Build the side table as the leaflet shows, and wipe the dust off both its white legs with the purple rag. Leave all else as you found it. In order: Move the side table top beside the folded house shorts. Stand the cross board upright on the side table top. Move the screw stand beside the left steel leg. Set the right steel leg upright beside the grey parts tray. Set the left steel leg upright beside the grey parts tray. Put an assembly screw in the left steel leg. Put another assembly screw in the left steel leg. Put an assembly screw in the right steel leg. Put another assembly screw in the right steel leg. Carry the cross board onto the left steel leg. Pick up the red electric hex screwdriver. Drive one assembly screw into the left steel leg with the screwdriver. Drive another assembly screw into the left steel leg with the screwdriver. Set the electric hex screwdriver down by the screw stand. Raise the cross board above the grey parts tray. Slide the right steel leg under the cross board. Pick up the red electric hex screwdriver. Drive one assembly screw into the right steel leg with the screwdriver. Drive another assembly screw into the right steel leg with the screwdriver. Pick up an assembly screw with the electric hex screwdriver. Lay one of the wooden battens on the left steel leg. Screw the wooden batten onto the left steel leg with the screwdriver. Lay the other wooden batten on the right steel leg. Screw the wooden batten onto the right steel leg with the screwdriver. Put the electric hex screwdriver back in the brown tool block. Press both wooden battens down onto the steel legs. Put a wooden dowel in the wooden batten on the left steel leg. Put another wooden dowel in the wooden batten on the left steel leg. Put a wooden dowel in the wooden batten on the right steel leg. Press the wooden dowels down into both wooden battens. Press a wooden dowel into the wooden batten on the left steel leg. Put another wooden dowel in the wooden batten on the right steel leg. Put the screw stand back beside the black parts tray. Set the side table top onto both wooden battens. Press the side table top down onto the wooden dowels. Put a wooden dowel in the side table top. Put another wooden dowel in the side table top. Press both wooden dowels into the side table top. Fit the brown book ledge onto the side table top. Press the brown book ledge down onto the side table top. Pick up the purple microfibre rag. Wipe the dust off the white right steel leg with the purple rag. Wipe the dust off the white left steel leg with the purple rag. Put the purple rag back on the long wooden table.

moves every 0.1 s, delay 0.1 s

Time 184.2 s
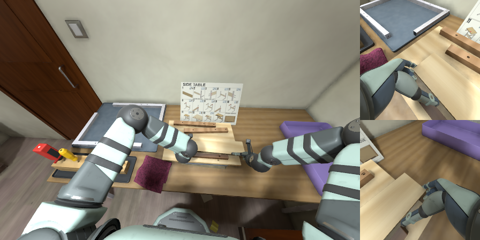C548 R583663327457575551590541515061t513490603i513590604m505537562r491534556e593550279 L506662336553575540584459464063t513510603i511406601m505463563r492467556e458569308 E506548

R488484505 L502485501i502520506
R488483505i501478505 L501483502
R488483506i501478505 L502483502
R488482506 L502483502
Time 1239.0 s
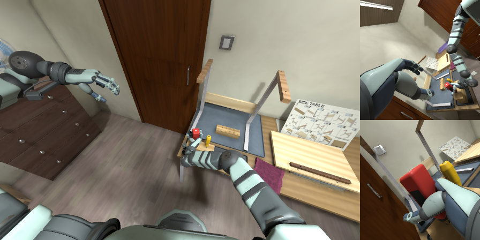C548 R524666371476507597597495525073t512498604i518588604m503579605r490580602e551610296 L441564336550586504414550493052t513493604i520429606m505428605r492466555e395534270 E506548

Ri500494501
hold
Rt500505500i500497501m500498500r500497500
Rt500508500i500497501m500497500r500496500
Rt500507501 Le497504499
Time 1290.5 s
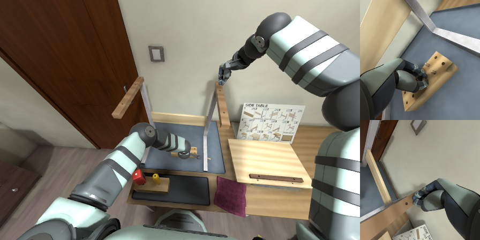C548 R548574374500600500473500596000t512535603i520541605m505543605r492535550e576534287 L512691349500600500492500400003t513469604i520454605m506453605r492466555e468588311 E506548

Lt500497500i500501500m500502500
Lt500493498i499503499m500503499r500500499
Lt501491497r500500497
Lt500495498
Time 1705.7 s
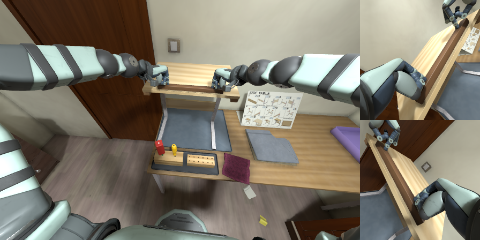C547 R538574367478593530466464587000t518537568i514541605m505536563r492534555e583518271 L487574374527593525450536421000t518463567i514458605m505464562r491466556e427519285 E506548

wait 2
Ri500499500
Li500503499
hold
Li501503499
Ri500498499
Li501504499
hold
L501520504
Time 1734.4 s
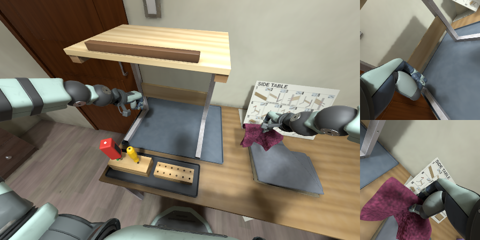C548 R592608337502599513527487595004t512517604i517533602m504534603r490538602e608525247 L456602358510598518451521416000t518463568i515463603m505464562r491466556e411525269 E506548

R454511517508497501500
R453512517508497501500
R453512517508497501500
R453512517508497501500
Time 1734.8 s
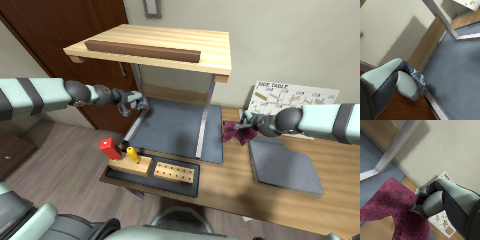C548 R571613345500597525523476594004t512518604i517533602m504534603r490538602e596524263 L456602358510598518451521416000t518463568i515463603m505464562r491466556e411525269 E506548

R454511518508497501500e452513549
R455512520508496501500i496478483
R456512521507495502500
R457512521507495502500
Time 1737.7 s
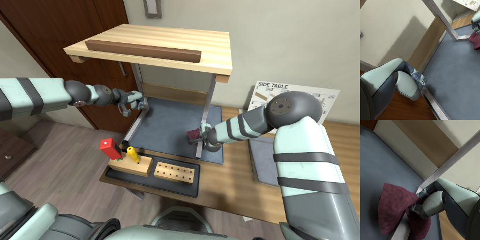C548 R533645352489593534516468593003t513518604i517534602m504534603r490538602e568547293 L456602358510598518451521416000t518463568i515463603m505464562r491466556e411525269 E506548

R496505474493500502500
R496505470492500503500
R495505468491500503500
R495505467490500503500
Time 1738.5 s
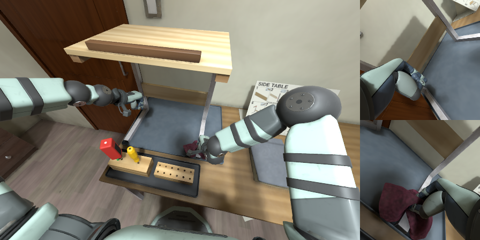C548 R527645330481597514517490598003t513518604i517533602m504534602r490538602e570543291 L456602358510598518451521416000t518463568i515463603m505464562r491466556e411525269 E506548

R504504505501500499500
R507504520505500498500
R510504531508501497500
R511503535510501496500
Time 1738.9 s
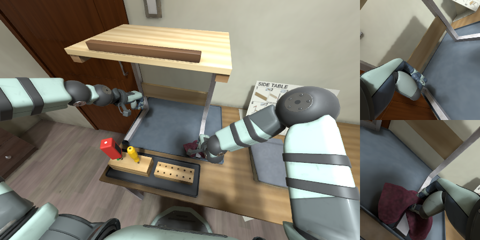C548 R529645337484597519517483597003t513518604i517534602m504534602r490537602e570544292 L456602358510598518451521416000t518463568i515463603m505464562r491466556e411525269 E506548

R512503535510500496500
R511503535510500496500
R512503535511500496500
R512503536511500496500
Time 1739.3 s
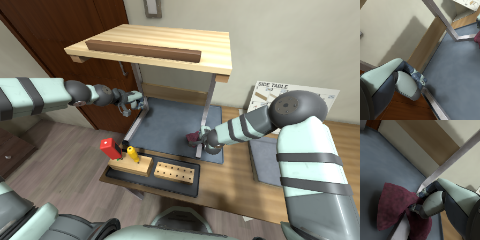C548 R532645351489594532516470594003t513518604i517534602m504534603r490537602e569547293 L456602358510598518451521416000t518463568i515463603m505464562r491466556e411525269 E506548

R511503536511500496500
R511502535511500496500
R511502534510500497500
R511503533510499497500
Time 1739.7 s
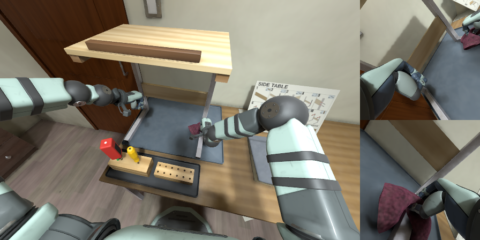C548 R536645367494588547514455588003t513519603i517534602m504535603r490538602e566552295 L456602358510598518451521416000t518463568i515463603m505464562r491466556e411525269 E506548

R510503529509499497500
R507502519506500498500
R505502510504500498500t506545474
R504503504
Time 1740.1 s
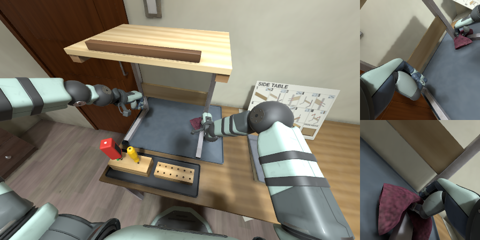C548 R539645379496583556512445583003t513519603i517535603m504535603r490538602e562558297 L456602358510598518451521416000t518463568i515463603m505464562r491466556e411525269 E506548

hold
hold
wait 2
R502503496499500500500
R501503491498500501500
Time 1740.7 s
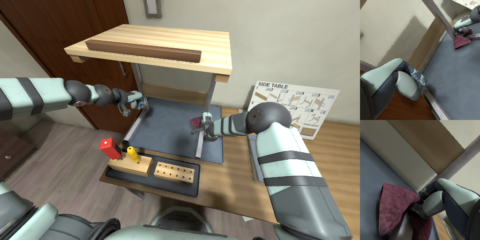C548 R539645379497583556512444582003t513519603i517535603m504535603r490538602e562558297 L456602358510598518451521416000t518463568i515463603m505464562r491466556e411525269 E506548

R498503481495500502500
R496503470492500502500
R494503463490500503500
R493503460489500504500
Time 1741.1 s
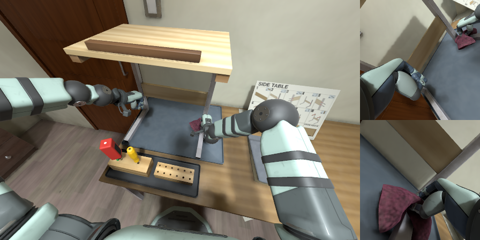C548 R537645369494587549513452587003t513519603i517535603m504535603r489538602e565553295 L456602358510598518451521416000t518463568i515463603m505464562r491466556e411525268 E506548

R493504460488500503500
R493504460488500503500
R492504459489500504500
R493504458489500504500
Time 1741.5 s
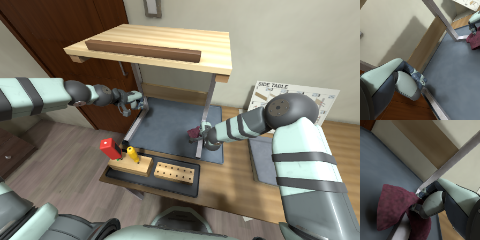C548 R533645353489593535516467593003t513519603i517534602m504535603r489538602e568547293 L456602358510598518451521416000t518463568i515463603m505464562r491466556e411525269 E506548

R493505458489500503500
R493505459489500503500e493502502
R492505458489500504500i496477483e493502502
R493505459489500504500e491502502
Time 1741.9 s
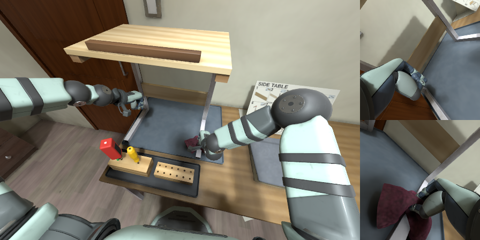C548 R529645336484597521517482597003t513519603i517534602m504534603r490538602e570544292 L456602358510598518451521416000t518463568i515463603m505464562r491466556e411525269 E506548

R494505466491499503500
R496505475493499502500
R501505492497500500500
R505505508501501499500
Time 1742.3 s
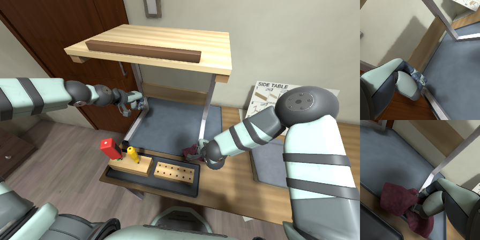C548 R526646324480597511517492598003t513519603i517534602m504534602r490538602e569543291 L456602358510598518451521416000t518463568i515463603m505464562r491466556e411525269 E506548

R506504515503501498500
R506504514503500499500
R504504503500500500500
R501504490498500501500
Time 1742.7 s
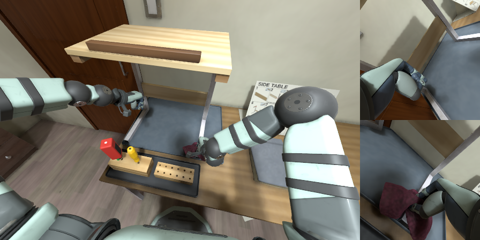C548 R527646330482597514517489598003t513518603i517534602m504534602r490537602e570543291 L457602358510598518451521416000t518463568i515463603m505464562r491466556e411525269 E506548

R499505481496500501500
R497505479496499501500
R500504491499500500500
R504504508503500499500
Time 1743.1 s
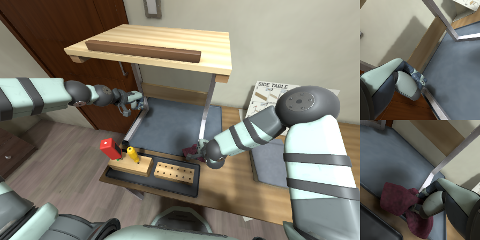C548 R526646324480597510517493598003t513518603i517534602m504534602r490538602e569543291 L456602358510598518451521416000t518463568i515463603m505464562r491466556e411525269 E506548

R508504523506500497500
R511503533508501496500
R512503537509501496500e495517508
R512503538510500496500
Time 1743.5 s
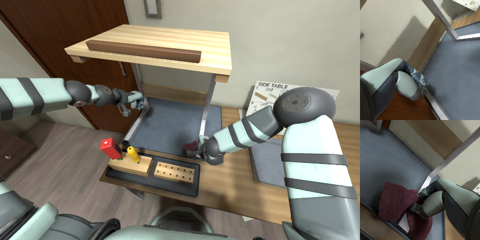C548 R529645336485597520517483597003t513519603i517534602m504534602r490537602e570545292 L456602358510598518451521416000t518463568i515463603m505464562r491466556e411525269 E506548

R513503538510500497500
R512502537510500497500
R512503537510500496500
R512503538510500496500
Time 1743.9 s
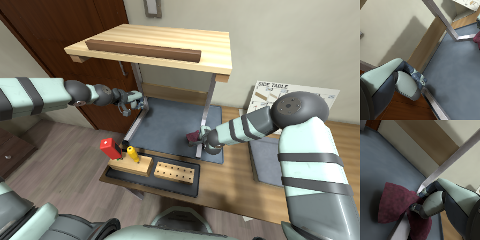C548 R532645351488594532516470594003t513519603i517535603m504535603r490538602e570548293 L456601358510598518451521416000t518463568i515463603m505464562r491466556e411525269 E506548

R512502538511500496500
R512502537511500496500
R512502536510499496500
R510502532509499497500i496476482
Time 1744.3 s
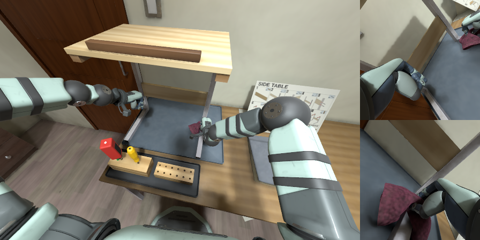C548 R537645368494588546514455588003t513520603i517535603m504535603r490538602e567553296 L456601358510598518451521416000t518463568i515463603m505464562r491466556e411525269 E506548

R507502518506500498500
R503502503
R501502491499500500500
R500503486498500501500
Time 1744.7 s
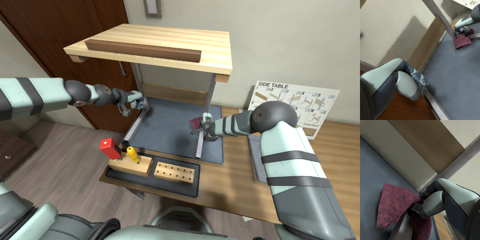C548 R539644376496585553513448584003t513520603i517536603m504535604r490538602e565556296 L456602358510598518451521416000t518463568i515463603m505464562r491466556e411525268 E506548

R501503493
R504502505502500499500
R506501513506500498500
R506499515509500497500
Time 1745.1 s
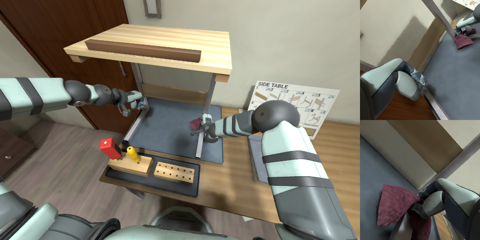C548 R539644376496584554513447584003t513520603i517536603m504535604r489538602e564557297 L456601358510598518451521416000t518463568i515463603m505464562r491466556e411525269 E506548

R505496510513501497500
R504493504516502496500
R503492500517502496500
R502491499517502497500
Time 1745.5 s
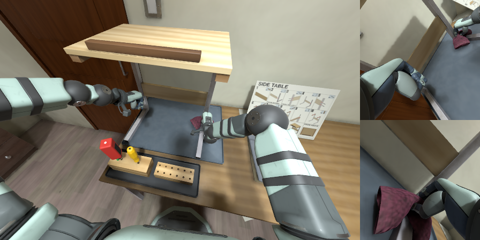C548 R540642380501572569511431572003t513521603i517536603m504536604r490538602e562563298 L456601358510598518451521416000t518463568i515463603m505464562r491466556e411525269 E506548

R502494499512501498500
R503497499507501499500m502487491
Rt506543475
R502499499
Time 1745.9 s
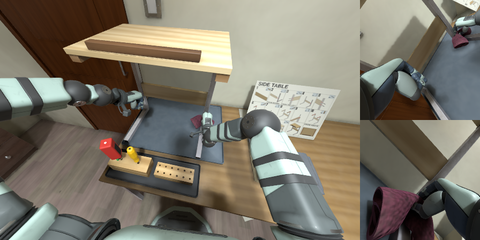C548 R540639381503561579511421561003t513521603i517537604m504536604r490538602e562566299 L456601358510598518451521416000t518463568i515463603m505464562r491466556e411525268 E506548

hold
R502500499
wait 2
R502497498501500499500
R502492498502500499500
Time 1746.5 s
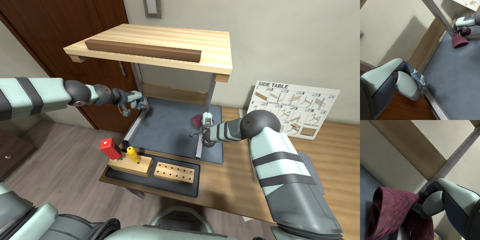C548 R540639381503561579511421561003t513521603i517537604m503536604r490538602e562566299 L456601358510598518451521416000t518463568i515463603m505464562r491466556e411525268 E506548

R502483498504499500500
R502473498506498500500
R502466497508497500500
R503464497509497500500
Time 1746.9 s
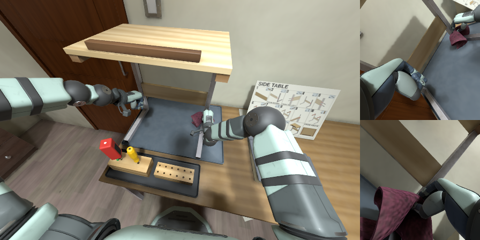C549 R540632381502557582509418557003t513521603i517537604m503536604r490538602e562561298 L456602358510598518451521416000t518463568i515463603m505464562r491466556e411525268 E506548

R503463497508497500500
R502463497508498500500
R502463497509498500500
R502463497509497500500
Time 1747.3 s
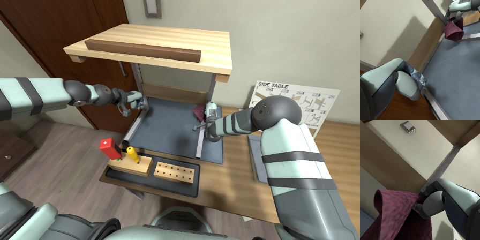C548 R540615380499547588507412547003t513521603i517537604m503536604r490538602e562551295 L456602358510598518451521416000t518463568i515463603m505464562r491466556e411525268 E506548

R502463497508497500500
R502463497508497501500
R502463497509497502500
R503463498510496503500
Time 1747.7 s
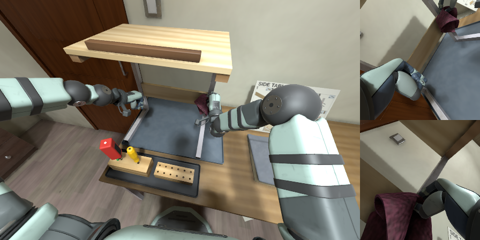C548 R540596380494534594507406534002t514522603i517537604m503537605r490538602e560539289 L456601358510598518451521416000t518463568i515463603m505464562r491466556e411525268 E506548

R503464497510495504500
R503464497509494506500
R503463497509494507500
R504463497510494507500
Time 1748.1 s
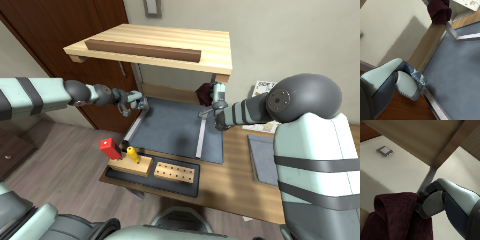C548 R541581379486522597511403523002t513522602i518538604m503537605r490538602e557534286 L456602358510598518451521416000t518463568i515463603m505464562r491466556e411525268 E506548

R504464497510494507500
R503464497509494508500
R503466497508495508500
R504470497507496506500
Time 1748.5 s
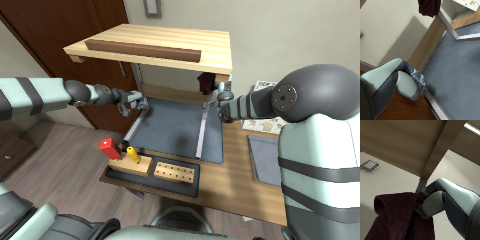C548 R541564378476506597521403511002t513522602i518538604m503537605r490538602e555528282 L456602358510598518451521416000t518463568i515463603m505464562r491466556e411525268 E506548

R504479498505497504500i495473480
R502489498503498502500
R501497498502499501500
hold
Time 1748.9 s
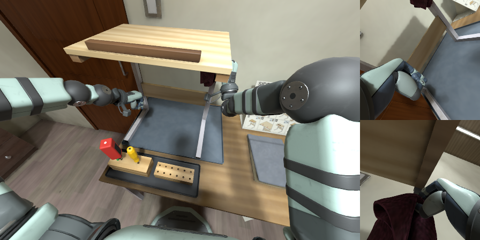C548 R542554378471497596527404505002t513523602i518538604m503537605r490538602e555526279 L456602358510598518451521416000t518463568i515463603m505464562r491466556e411525268 E506548

hold
hold
hold
hold
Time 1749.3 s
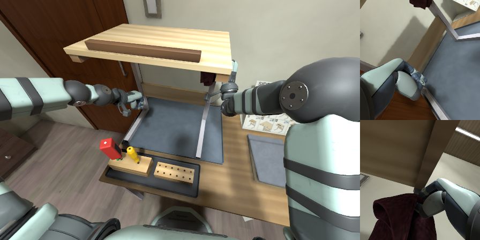C548 R542554378471497596527404505002t513523602i518538604m503537605r490538602e555526279 L456602358510598518451521416000t518463568i515463603m505464562r491466556e411525268 E506548

hold
R503502499
hold
hold
hold
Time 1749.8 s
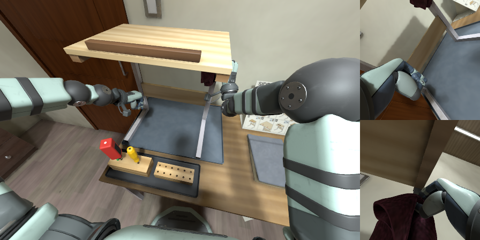C548 R542554378471497596527404505002t513523602i518538604m503537605r490538602e555526280 L456602358510598518451521416000t518463568i515463603m505464562r491466556e411525268 E506548

hold
hold
hold
hold
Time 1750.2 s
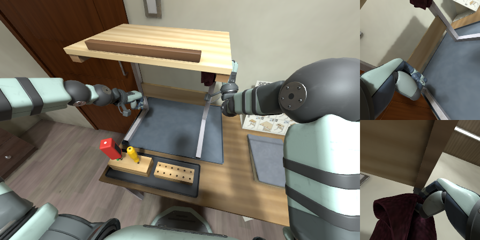C548 R542554378471497596527404505002t513523602i518538604m503537605r490538602e555526280 L456602358510598518451521416000t518463568i515463603m505464562r491466556e411525268 E506548

hold
hold
hold
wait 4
R502500498501500501500
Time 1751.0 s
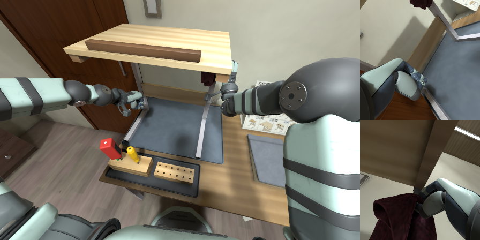C548 R542554378471497596527404505002t513523602i518538604m503537605r490538602e555526280 L456602358510598518451521416000t518463568i515463603m505464562r491466556e411525268 E506548

R502499498504501501500
R501495498508502501500
R501492497512503501500t506541476
R502491497515505501500
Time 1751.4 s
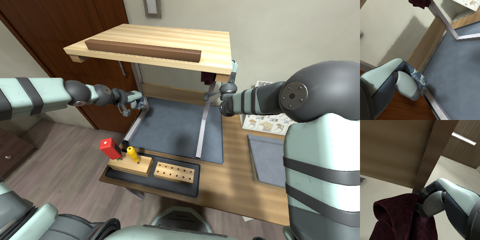C548 R542552378474486596528404494002t513523602i518538604m503537605r490538602e558528282 L456602358510598518451521416000t518463568i515463603m505464562r491466556e411525268 E506548

R502491497516505502500
R505492496514504502500
R507494495511503501500
R508496496
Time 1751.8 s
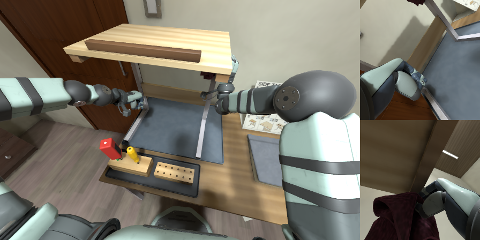C549 R543548377480467592530408473002t514523602i518538604m503538605r490538602e560533286 L456602358510598518451521416000t518463568i515463603m505464562r491466556e411525268 E506548

R507499497503500500500
R501499498i495472480
R493500500
R489501501
